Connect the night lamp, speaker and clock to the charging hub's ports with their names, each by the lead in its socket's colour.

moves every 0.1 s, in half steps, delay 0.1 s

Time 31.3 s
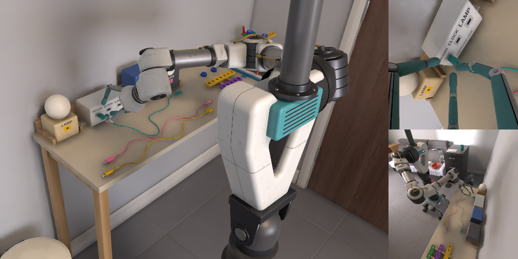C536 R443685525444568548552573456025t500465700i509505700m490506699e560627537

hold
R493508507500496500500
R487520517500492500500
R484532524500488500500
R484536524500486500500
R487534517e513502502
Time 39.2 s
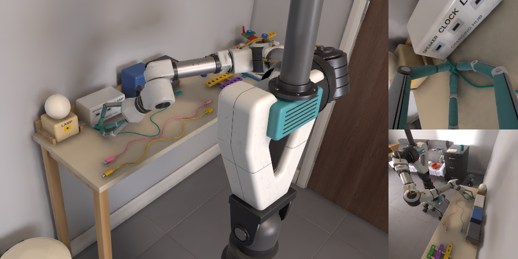C536 R437702527433568529562574473014t500486699i512506699m488506699e567630537

hold
R500504498
Ri500503501m499503501
Ri501504501m499504501
Rt500487500i483494496m517494496
hold
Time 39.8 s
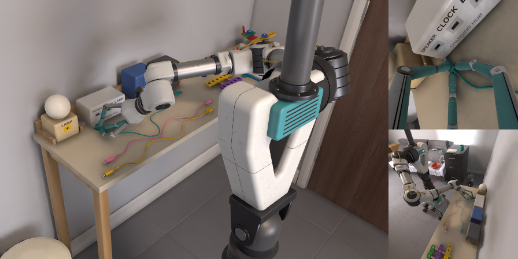C536 R437702527432567529562574473012t500486699i512504699m489504699e567631537

Rt500486500i487496497m512495497
Rt500488500i488499497m512498497
hold
Rm511499497
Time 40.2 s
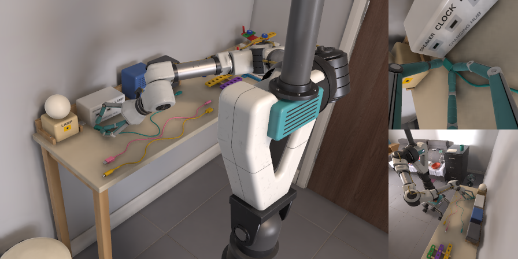C536 R438703526432568529562574473018t500469700i508501699m493501699e567631537

hold
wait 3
R505496497
R511490494
R513474493
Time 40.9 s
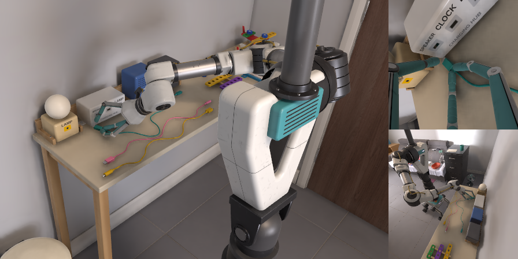C536 R438703526432568529562574473021t500464700i507502699m493502699e567631537

R511456494
R509438492500506498500
R510430490499514496500e489468508
R515426483499522494500
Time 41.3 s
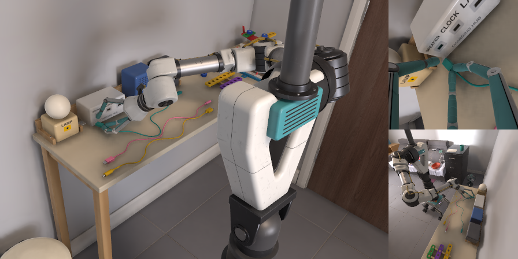C536 R440697526433568530562573472021t500464700i507502699m493502699e569629538

R524432477499528494500
R537454468499532496500
R542480467500532500500
R527510480503530504500
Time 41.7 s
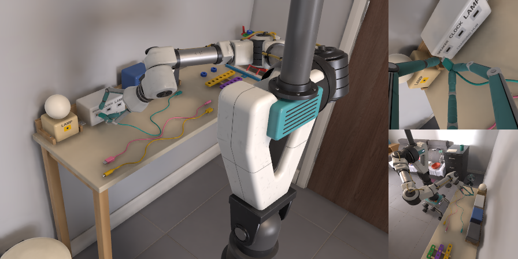C536 R443687523439570538560571463021t500464700i507502699m493502699e565625539

R504528499503526505500
R485532515
R476524521
R481512516
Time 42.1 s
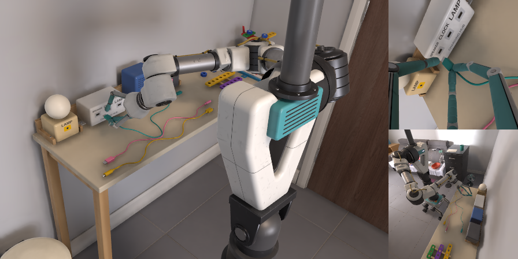C536 R446690523444568547552573456021t500464700i507502699m493502699e562630536

hold
R494500501502500500500
hold
hold
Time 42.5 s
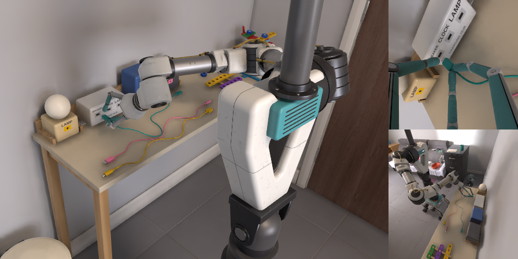C536 R444692525445568548551573455021t500464700i507502699m493502699e560631536

hold
R492496510495496493500e499482506
R482496520489492488500e496472509
R480496522489492488500
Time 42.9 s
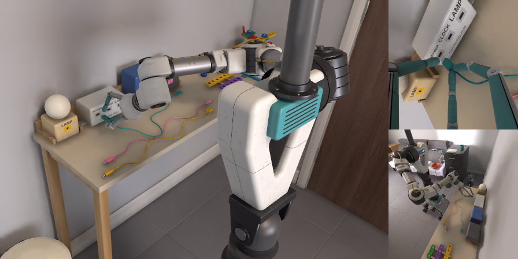C536 R443692525445569547552573455021t500464700i507502699m493502699e560630536

R484498513
R489500504
R492500500
R492502502498500500500
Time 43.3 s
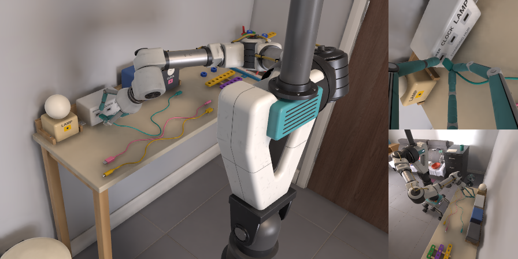C536 R441692528447574542558568454021t500464700i507502699m493502699e559627537

R494502501
R494504501
R494502501502500502500
R493498504505500505500
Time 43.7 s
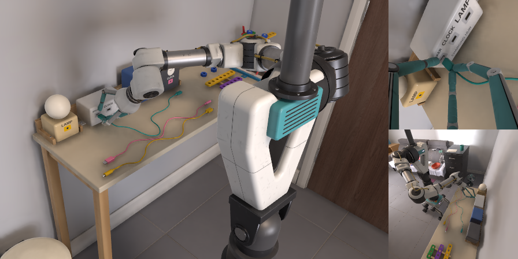C536 R440693529447574541557567453020t500464700i506502699m493502699e558627536

R491494508511500512500
R490492510513500516500
R488490513516498519500i490495496m510496496
R485490515516498519500i490493496m510493496
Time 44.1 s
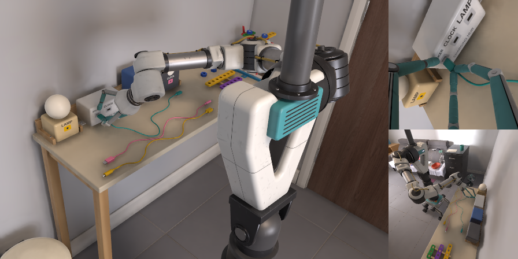C536 R439693529444570544555571456023t500464700i506506699m493506700e559629536

R481490516516498519500i490490496m510491496
R483492516513500516500i491489496m510489496
Ri490491496m511491496
R488496511
